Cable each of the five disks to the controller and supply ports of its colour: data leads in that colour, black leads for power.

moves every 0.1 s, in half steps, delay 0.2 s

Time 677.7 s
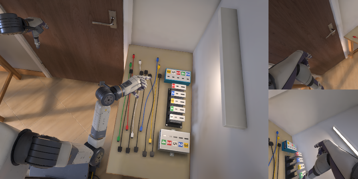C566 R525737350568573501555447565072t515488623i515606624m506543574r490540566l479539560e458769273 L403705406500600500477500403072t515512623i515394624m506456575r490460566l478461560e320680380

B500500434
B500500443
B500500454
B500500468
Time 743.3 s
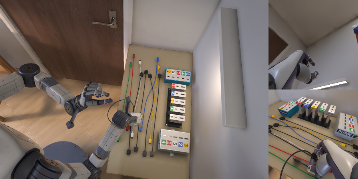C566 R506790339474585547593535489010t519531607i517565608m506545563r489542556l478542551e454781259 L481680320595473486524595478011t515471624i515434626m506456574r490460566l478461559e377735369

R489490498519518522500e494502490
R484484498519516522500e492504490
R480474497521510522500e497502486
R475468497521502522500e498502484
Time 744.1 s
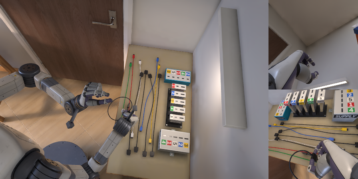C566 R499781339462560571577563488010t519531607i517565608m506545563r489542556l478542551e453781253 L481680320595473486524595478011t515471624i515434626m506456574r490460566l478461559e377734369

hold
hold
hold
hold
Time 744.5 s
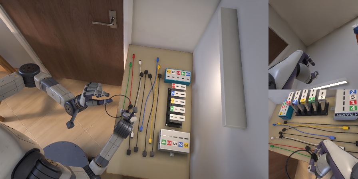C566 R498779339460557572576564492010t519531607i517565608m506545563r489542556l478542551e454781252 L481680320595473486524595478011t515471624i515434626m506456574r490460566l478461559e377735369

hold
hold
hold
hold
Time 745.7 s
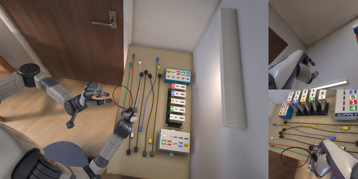C566 R498780339460557571576564492009t519531607i517565608m506545563r489542556l478542551e454781252 L481680320595473486524595478011t515471624i515434626m506456574r490460566l478461559e377735369

L492510507504494500500e491492510
L484522515509488501500e481494516
L473538524515480501500e466504522
L467550530520474501500e459514520
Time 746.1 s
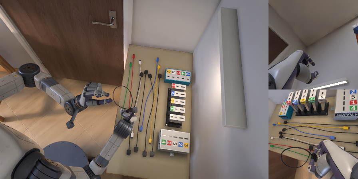C566 R498780339460557571576564492009t519531607i517565608m506545563r489542556l478542551e454781252 L481681321596473488524595480011t515471624i515434626m506456574r490460566l478461559e375734371

L463566536524468501500
L460576539529466504500
L461588539534466506500
L463592538537468507500e439514519
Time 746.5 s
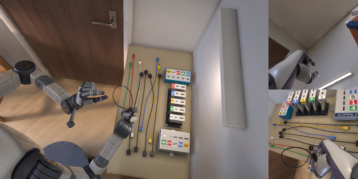C566 R498780339460557571576564492009t519531607i517565608m506545563r489542556l478542551e454781252 L474693328597475503525597499011t515471624i515434626m506456574r490460566l478461559e365738375

L470600533538470509500e446510517
L476604527539474511500e453508512
L486608520540478515500e462506508
L494608513541482518500e471502507
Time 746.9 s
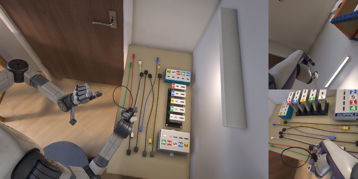C566 R498780339460557571576564492009t519531607i517565608m506545563r489542556l478542551e454781252 L467712336596477518518594529011t515471624i515434626m506456574r490460566l478461559e354740379

L503610507541488523500e481498507
L509610501540492525500e491496505
L519608495539498528500
L525606488539500530500
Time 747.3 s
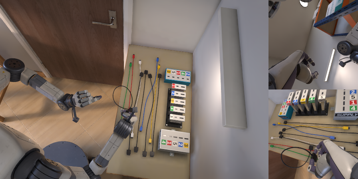C566 R498780339460557571576564492009t519531607i517565608m506545563r489542556l478542551e454781252 L466734338596483523502583556011t515471624i515434626m506456574r490460566l478461559e350741380

L531606486538502530500
L535604486538502530500
L542600488535502529500
L548594492532502526500
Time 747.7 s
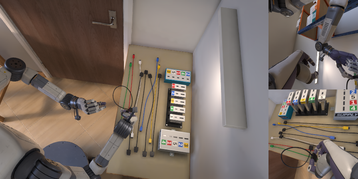C566 R498780339460557571576564492009t519531607i517565608m506545563r489542556l478542551e454781252 L471756336598495520487564576011t515471624i515434626m506456574r490460566l478461559e354739379

L554580494526502522500
L556562500520502518500
L550538502511500511500
L538520504507500506500
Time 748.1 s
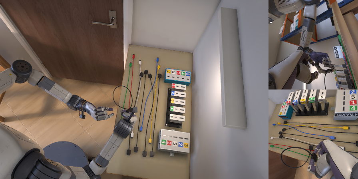C566 R498780339460557571576564491009t519531607i517565608m506545563r489542556l478542551e454781252 L481775335598507519480544588011t515471624i515434626m506456574r490460566l478461559e365739375

L522508502
hold
hold
hold
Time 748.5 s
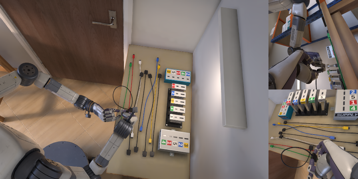C566 R498780339460557571576564492009t519531607i517565608m506545563r489542556l478542551e454781252 L488779335598510519478539590011t515471624i515434626m506456574r490460566l478461559e370739372

hold
L510500503499500503500t500498500i500502500
L521500505500500504500t501494499i501506499
L530502505500500504500t500498500i500502500
L530502505t501491498i501509497m500500499r500500499l501500499
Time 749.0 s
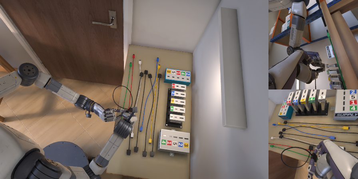C566 R498780339460557571576564492009t519531607i517565608m506545563r489542556l478542551e454781252 L490779336597512519478539589008t515469624i516436625m506456574r490460566l478461559e371738372

L526502505501498502500t500503501i499498501m500500501r500500501l501500500e514506486
L519500504t501491497i501508497m500500499r500500499l500500499e506510489
L510502503t502482493i503517493m500500497r500500497l500500498e502508493
Lt499503501i499496501m500500501r500500501l500500501e501502497
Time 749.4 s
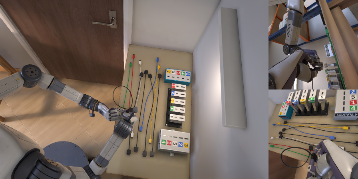C566 R498780339460557571576564492009t519531607i517565608m506545563r489542556l478542551e454781252 L495779337597513520477538589002t516465623i516440625m507456574r490460566l479461559e375738369

Lt499506502i499494502m500500502r500500502
Lt500498500i500502500m500500501r500499500l500499500
Lt500504501i500498501m499500500r499500500l500500501
Lt500503501
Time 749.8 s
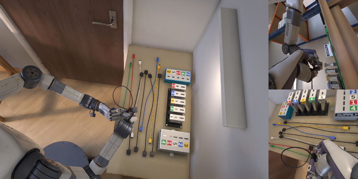C566 R498780339460557571576564492009t519531607i517565608m506545563r489542556l478542551e454781252 L495779337597513520476538589003t515466624i516439625m507456574r490460566l479461559e375739369

Lm500500501r500500501l500500501
hold
hold
Lt500494500i500506500
hold
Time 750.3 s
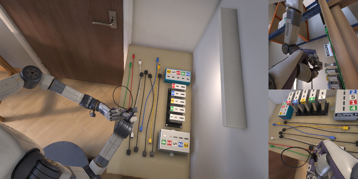C566 R498780339460557571576564492009t519531607i517565608m506545563r489542556l478542551e454781252 L495779337597513520476538589007t515468625i516437626m506456575r490460566l478461560e375739369

Lt500494500i501507500
Lt500495500i501506500
Lt500494498i501508497m500500499
Lt502482493i503519492m500500497r500500497l500500498
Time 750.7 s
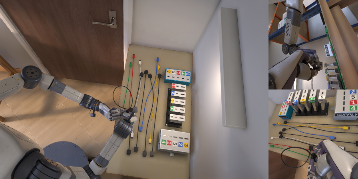C566 R498780339460557571576564492009t519531607i517566608m506545563r489542556l478542551e454781252 L495779337597513520476538589000t515463625i516442627m506456575r490460566l478461560e375739369

Lt503472486i505529484l501500497
Lt504470485i506530484m500500497r500500497
Lt504470485i506531483m500500497r500500497l501499497
Li506531484m500500497r500500497
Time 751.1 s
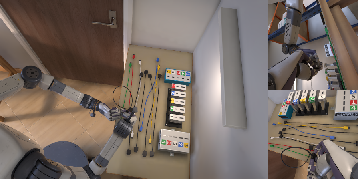C566 R498780339460557571576564492009t519531607i517565608m506545563r489542556l478542551e454781252 L495779337597513520476538589000t515462624i517444626m506456572r490460563l479461557e375739368

Lm500500497r500500497l500500498
Lm500500497r500500497l500500498
hold
Lm500500497r500499497l500499498
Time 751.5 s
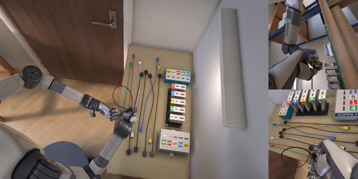C566 R498780339460557571576564492009t519531607i517565608m506545563r489542556l478542551e454781252 L495779337597513520476538589000t515462624i516444626m506456568r490460560l479460554e375739368

hold
Lm500500497l500499498
Lr499499499
Rt500512494i503487494
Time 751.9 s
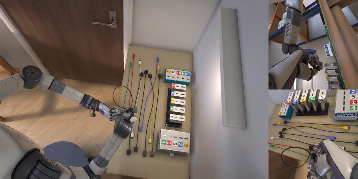C566 R498780339460557571576564492009t519531607i517565608m506545563r489542556l478542551e454781252 L495779337597513520476538589000t515462624i516444626m507456565r490459557l478459552e375739368

Rt500504498i501495498
Rt500499500i500501500 Lm500499499r500498499
Rt500497501i499504500
Rt500495501i499506500
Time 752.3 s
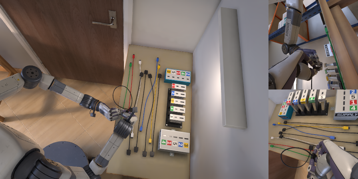C566 R498780339460557571576564492010t519530607i518565608m506545563r489542556l478542551e454781252 L495779337597513520476538589000t515462624i516444626m507456563r490458556l478459551e375739368

Rt499491500i499507499m500499505r500500503l500498503
Rt498493499i499504499m500498507r500499504l500499503
Rt498496500m500498507r500498507l500499504
Rt498498499m500500506
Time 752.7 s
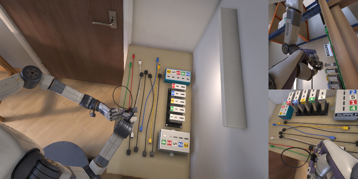C566 R498780339460557571576564491021t518522607i517573608m506544567r490542559l478541554e454781252 L495779337597513520476538589000t515461624i516444626m507455563r490457556l478459551e375739369

Rm500500505r500499505l501498504
R499500498r500500502
Rt498498500r500500502l501499503
hold
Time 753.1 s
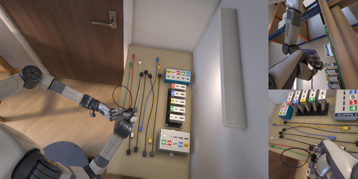C566 R498780339460557571576565491021t518522606i517573607m506543574r490540565l478539558e454781252 L495779337597513520476538589000t515461624i516444626m507455563r490457556l478459551e375739369

Rt497498501
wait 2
R505490485501500497500 Lt504473488i506529485
R509480469502500495500 Lt503474489i505527487
R509478447508500486500 Lt503476489i505526487
R502480435512498476500 L501496502498500501500t503476490i505525488
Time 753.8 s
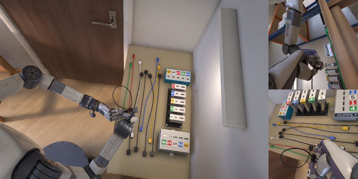C566 R499778338460557572576564491022t517521607i517573607m506543574r490540566l479539559e455781250 L495779337597513520477538589000t515462624i516444626m507455563r490457556l478459551e375739369

R492490430517498466500t500501500 L497482497492502501500t503477490e490502506
R482502432520498458500t501501500 L492464497486502501500t503477491e479502512
R474512439521500455500e398484375 L486444497478504500500t503478491i505524489e474496521
R471516447521500455500e408464364 L483426496473504498500
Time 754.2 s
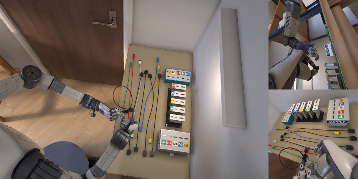C566 R499775325470557576587550497023t515520607i517573607m506543574r490540566l479539559e443782234 L495777336597514519477541588000t515462624i516444626m507455563r490457556l478459551e373739370

R473518457521498460500t501500500e426454376 L481412496467504498500
R476516466517498467500e440456405 L483404494463504497500
R482514475514500475500e455464434 L482400492460506496500
R485510484511500483500e469474458 L482402492462506496500
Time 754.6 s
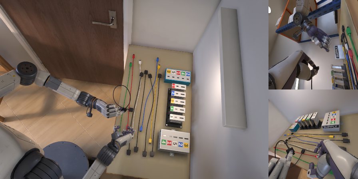C566 R494779315486553583598522503022t516521607i517573607m506543574r490540566l479539559e427774210 L492762335598517514479558579000t515462624i516444626m507455563r490457556l478459551e367736375

R493506492e483486479 L482402492461506494500
R497502497 L481404490460504492500i504523490
L483406489458504493500
R500500500500500500500 L484406487458504493500
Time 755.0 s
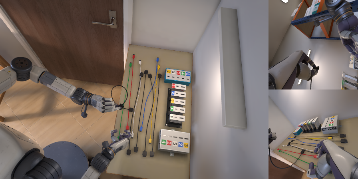C566 R492780312491550586599512504022t517521607i517573607m506543574r490540566l479539559e423770204 L488742333598517505484578561000t515462624i516444626m507455563r490457556l478459551e363734378

L484406487460506490500i503523489
L484408487460504490500
L485410484459504488500e506518487
L486412482459504488500e515508490
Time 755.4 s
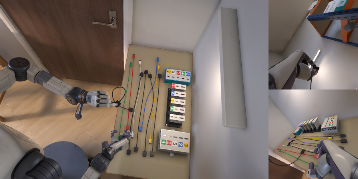C566 R492780312491550586599512504022t517521607i517573607m506543574r490540566l479539559e423770204 L485723331599512497490593536000t515462624i517444626m507455563r490457556l478459551e361737378

L488412481458502486500e523506487
L490412480457502484500e528514478
L491414476459502484500e535520469
L491418476459502484500e539524463
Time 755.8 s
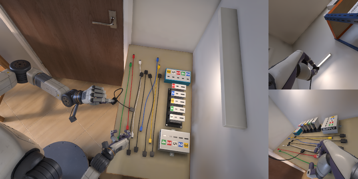C566 R492780312491550586599512504022t517521607i517573607m506543574r490540566l479539559e423770204 L482704327600503493498600508000t515462624i517444626m507455563r490457556l478459551e365739375

L493428477462500485500e545512466
L494436479466498483500e544492476
L497452482475498486500t504478491e539472491
L499466486481500490500e532468498
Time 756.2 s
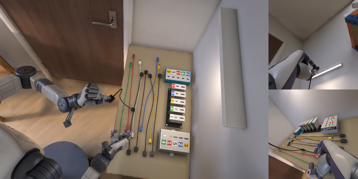C566 R492780312491550586599512504022t517521607i517573607m506543574r490540566l479539559e423770204 L480688322599490493508598480000t515462624i517444626m507455563r490457556l478459551e373741368

L500482494e517478500
Le506492500
hold
hold
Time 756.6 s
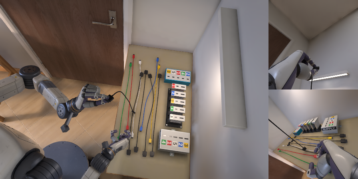C566 R492780312491550586599512504022t517521607i517573607m506543574r490540566l479539559e423770204 L480682320599484495513594470000t516462624i517444626m507455563r490457556l478459551e377737368

L500500500
hold
hold
hold
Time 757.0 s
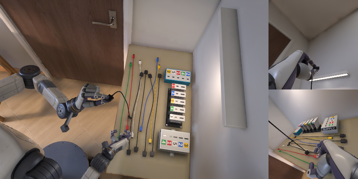C566 R492780312491550586599512504022t517521607i517573607m506543574r490540566l479539559e423770204 L480682320599484495513594470000t516462624i517444626m507455563r490457556l478459551e377737368

hold
hold
Lt505478491
hold
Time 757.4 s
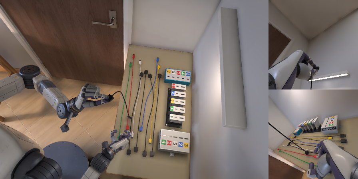C566 R492780312491550586599512504022t517521607i517573607m506543574r490540566l479539559e423770204 L480682320599484495513594470000t516462624i517444626m507455563r490457556l478459551e377737368

hold
hold
hold
hold
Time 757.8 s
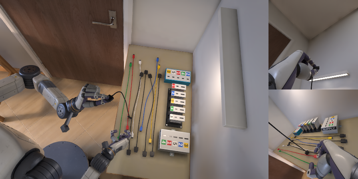C566 R492780312491550586599512504022t517521607i517573607m506543574r490540566l479539559e423770204 L480682320599484495513594470000t517462624i517444626m507455563r490457556l478459551e377737368

Rt500500501i500501502
Rt501495508i499507510
Rt501484516i498520517
Rt502474515i499526513
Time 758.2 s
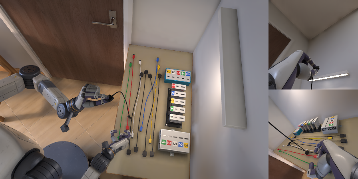C566 R492780312491550586599512504023t517521607i516574609m506543574r490540566l479539559e423770204 L480682320599484495513594470000t517462624i517444626m507455563r490457556l478459551e377737368

Rt498473508i500520506
Rt499484501i501512499
Rt497492499
Ri500503499
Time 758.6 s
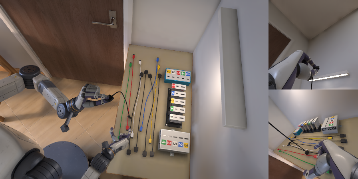C566 R492780312491550586599512504065t517492624i515602625m506543574r490540566l479539559e423770204 L480682320599484495513594470000t517462624i517444626m507455563r490457556l478459551e377737368

hold
hold
hold
hold
hold
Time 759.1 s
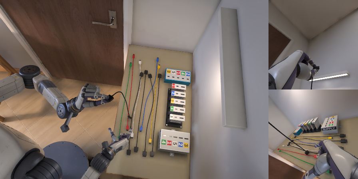C566 R492780312491550586599512504072t515488623i515606623m506543574r490540566l479539559e423770204 L480682320599484495513594470000t517462624i517444626m507455563r490457556l478459551e377737368

R500502500499500498500t500501500i500498501
R498506501496496491500t500511501i500482502
R497510503493494483500t500515501
R495514504488490475500t500515501
R493518505483488468500t500513500i500490499
R491522505481486462500t500513500i500488500
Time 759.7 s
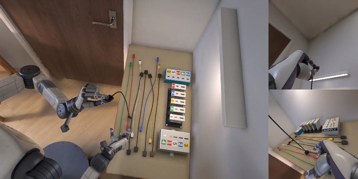C566 R491782313493554584600501508049t515502624i515588625m506543574r490540566l479539559e423770204 L480682320599484495513594470000t517462624i517444626m507455563r490457556l478459551e377737368

R490522506480484459500t500513500i500488500
R490522508480484459500t500511500i500488500
R490520508480484459500t500509500i500495500
R491520510478484459500t500507500i500495500
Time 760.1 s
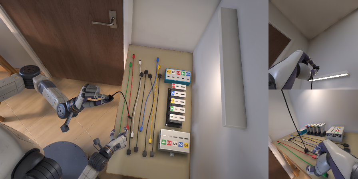C566 R490787314501567574595477520027t515517624i515574625m506543574r490540566l479539559e422769203 L480682320599484495513594470000t517462624i517444626m507455563r490457556l478459551e377737368

R491518510478484459500t500501500i500496500
R491518510477484457500t501507498i501488498m500500498r500500498l500500499
R491518510476484460500t500503499i500496499m500501500r501500500l501500500
R492516512474484461500t501512498i501490498m500500498r500501498l500500499
